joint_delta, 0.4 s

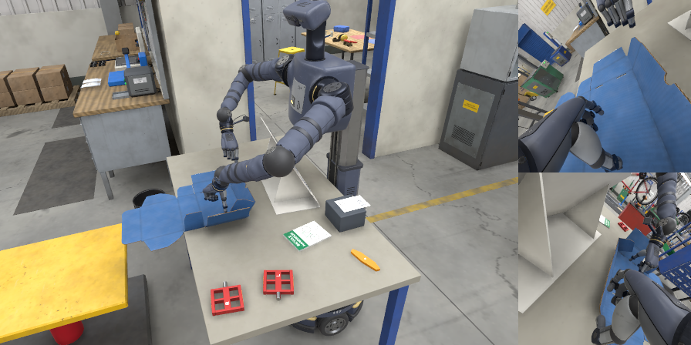R joints 57 67 -91 117 93 -41 -51, 361 -193 906, 0 0 -100, 4 100 0, 29, tips 16 16 107, 16 78 107, 6 43 75, -10 40 66, -22 39 60. L joints 72 34 -109 91 81 -25 -14, 492 59 854, -1 0 -100, -33 94 1, 57, tips 15 2 124, 15 -96 125, 6 -43 74, -10 -41 66, -21 -39 59. Torso joints 799. Base. Camera 634 1272 1720, -22 -83 -51, -96 28 -5

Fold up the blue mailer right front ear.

R471544492510529514425500t500500501i500500500m500500500r500500500l501500500 L461479505445526521446500t500500500i500500500m500500500r500500500l500500500 B500500500
